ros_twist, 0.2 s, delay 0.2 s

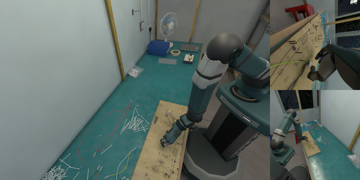R 506 -38 33, 34 -48 -81, 82 58 0, 16, tips 17 25 106, 17 69 108, 6 43 74. Camera 731 270 775, -20 -71 -68, -94 34 -8

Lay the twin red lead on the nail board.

twist: {linear: {x: 0.020, y: -0.119, z: 0.070}, angular: {x: 0.25, y: -0.31, z: -0.49}}
gripper: {position: 0.011}
thumb: {thumb_x: 0.000, thumb_y: 0.000, thumb_z: 0.000}
index: {index_x: 0.000, index_y: 0.000, index_z: 0.000}
middle: {middle_x: 0.000, middle_y: 0.000, middle_z: 0.000}
